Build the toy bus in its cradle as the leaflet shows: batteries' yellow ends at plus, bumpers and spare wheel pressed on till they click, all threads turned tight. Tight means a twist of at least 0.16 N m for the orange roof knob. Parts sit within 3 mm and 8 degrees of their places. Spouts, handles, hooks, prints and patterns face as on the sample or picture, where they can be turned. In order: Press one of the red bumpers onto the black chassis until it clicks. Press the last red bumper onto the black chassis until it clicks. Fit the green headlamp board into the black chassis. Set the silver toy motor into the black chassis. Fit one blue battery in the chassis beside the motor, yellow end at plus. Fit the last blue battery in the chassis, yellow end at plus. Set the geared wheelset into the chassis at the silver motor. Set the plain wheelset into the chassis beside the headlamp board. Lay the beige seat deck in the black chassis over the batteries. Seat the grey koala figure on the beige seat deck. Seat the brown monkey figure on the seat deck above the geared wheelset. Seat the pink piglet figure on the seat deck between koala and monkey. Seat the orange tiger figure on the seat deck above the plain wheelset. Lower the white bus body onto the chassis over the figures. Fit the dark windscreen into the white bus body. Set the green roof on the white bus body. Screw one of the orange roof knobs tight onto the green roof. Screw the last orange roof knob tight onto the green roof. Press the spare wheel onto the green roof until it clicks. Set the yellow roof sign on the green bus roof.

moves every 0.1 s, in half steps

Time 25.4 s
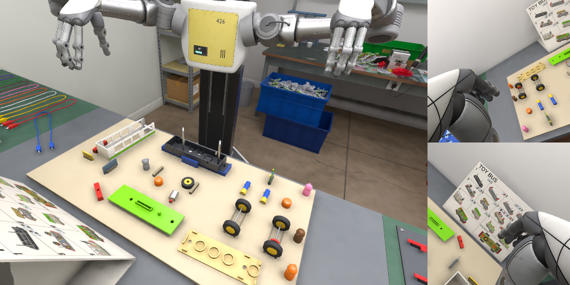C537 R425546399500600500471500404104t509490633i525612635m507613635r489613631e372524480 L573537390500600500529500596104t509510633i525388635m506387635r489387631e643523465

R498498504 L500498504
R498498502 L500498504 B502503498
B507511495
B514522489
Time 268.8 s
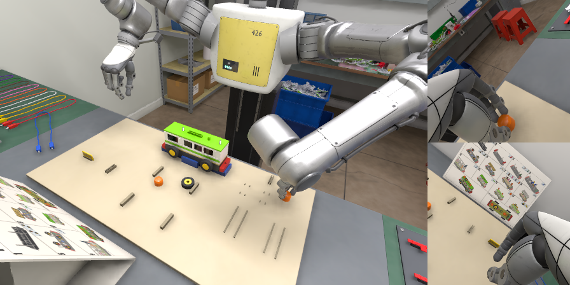C537 R433580419500600500454500411003t516537634i517565635m507547580r489544571e396494506 L554610353500600500426500432015t516466634i526433635m506436635r489454560e603518354

L439448546500424500500t501485496i498510497m500505498e498490502
L431450550500414500500t501483495i498511497m500506498e504488504
L429452552500410500500t501481494i498512496m500507497e514490505
L429452554502410502500t501482494i498513496e522488507
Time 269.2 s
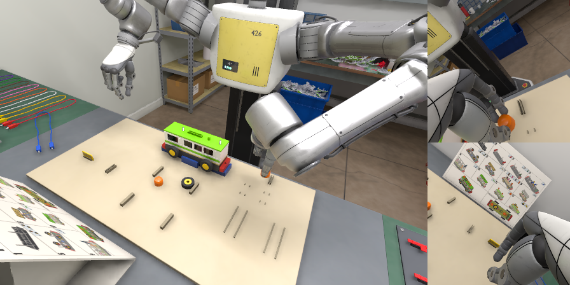C537 R432580419500600500454500411003t516537634i517565635m507547580r489544571e396494506 L539599363501600499481499402014t516465634i526433636m506436635r489453560e605515355

L429452554502410504500t501481494i498514496m500508497e529482510
L429452552502408504500t501481494
L429452552500408502500t501481494
L429450554500410504500t501481493i497513495
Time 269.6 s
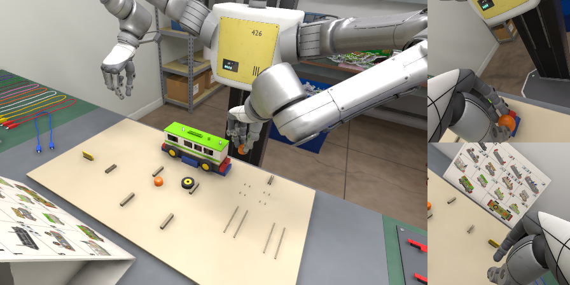C537 R433580419500600500454500411003t516537634i517565635m507547580r489544571e396494506 L524589374501600499547498412014t516465634i527434636m507436635r489453560e610509358

L431456552500412504500t501481493
L435470550502418504500t501481493
L452492539502436504500t501481494
L473516522500464504500t501481494
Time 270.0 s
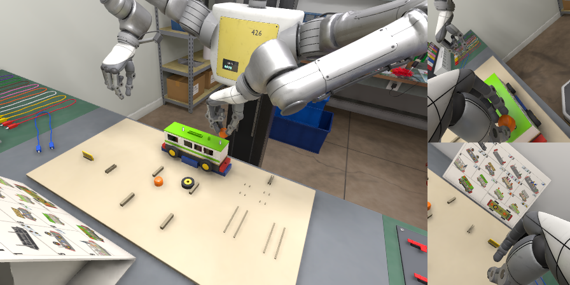C537 R432580419500600500454500411003t516537634i517565635m507547580r489544571e396494506 L512584383501600500583499445014t516465634i526434636m507436635r489453560e609499361

L491524509500486504500t501481494
L498514504500494502500t501481494
L502504502t501483495i497511496m500505497
Lt500486496i498510497m500504498
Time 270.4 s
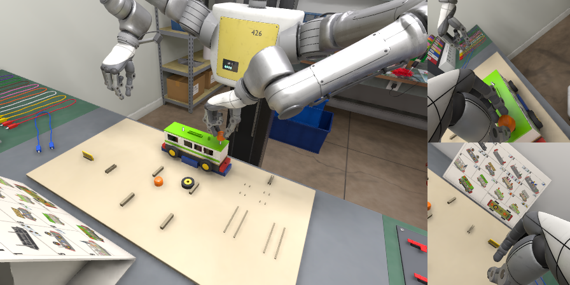C537 R433580419500600500454500411003t516537634i517565635m507547580r489544571e396494506 L511588384500600500587500451015t516466634i526434636m507436635r489453560e607499361

Lt500486496
L502500502498502502500t500486496
L502502502t500486496
L502506502498500502500t500486496
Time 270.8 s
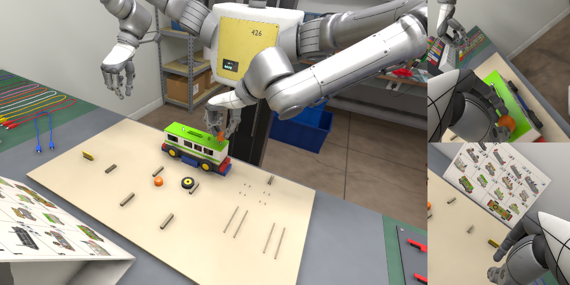C537 R432580419500600500454500411003t516537634i517565635m507547580r489544571e396494506 L511588384499600499587501450015t516466634i526434636m507436635r489453560e607499361

L502508502t500486496
L502508502t500486496
L502508502t500486496
L502510500t500486496
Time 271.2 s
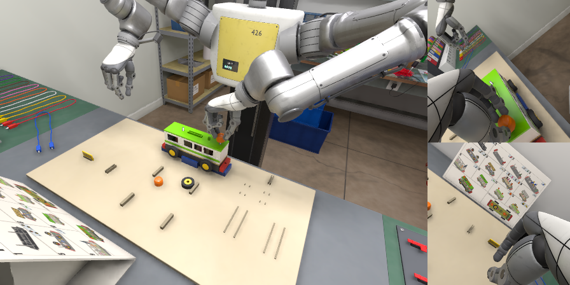C537 R432580419500600500454500411003t516537634i517565635m507547580r489544571e396494506 L511590384498600499587501451015t516466634i526434636m507436635r489453560e607500360

L502514500t501484495i497511496
L502516500t501482494i497512495m500505498
Lt501480493i497513495m500506498
Lt502479493i499511496m499508497
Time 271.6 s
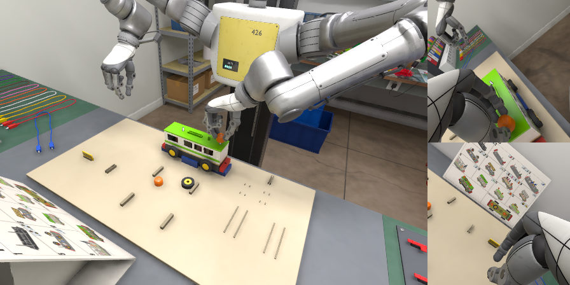C537 R432580419500600500454500411003t516537634i517565635m507547580r489544571e396494506 L510590384498600499587501451015t516467634i525434635m507437634r489453560e607501360

Lt502479494i499511497
Lt502479494
Lt502479494
Lt502479493
